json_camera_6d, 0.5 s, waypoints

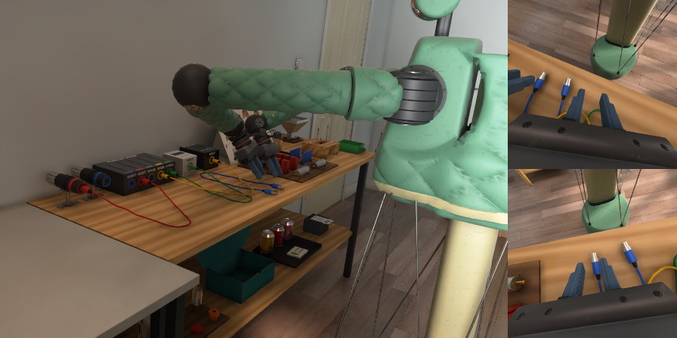R 92 15 1934, 41 91 -3, -50 19 -85, 29. L 24 19 1779, 49 85 18, -33 37 -87, 29. Camera 607, 9 -96 -28
{"right": {"position": [0.092, 0.015, 1.934], "rotation": [0.765, -0.362, -0.533, -0.497, 0.195, -0.846], "gripper": 0.029}, "left": {"position": [0.024, 0.019, 1.779], "rotation": [0.805, -0.366, -0.467, -0.332, 0.374, -0.866], "gripper": 0.029}}

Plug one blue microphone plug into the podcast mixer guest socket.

{"right": {"position": [0.088, 0.063, 1.948], "rotation": [0.787, -0.311, -0.533, -0.496, 0.194, -0.846], "gripper": 0.029}, "left": {"position": [0.024, 0.019, 1.779], "rotation": [0.805, -0.366, -0.467, -0.332, 0.374, -0.866], "gripper": 0.029}}
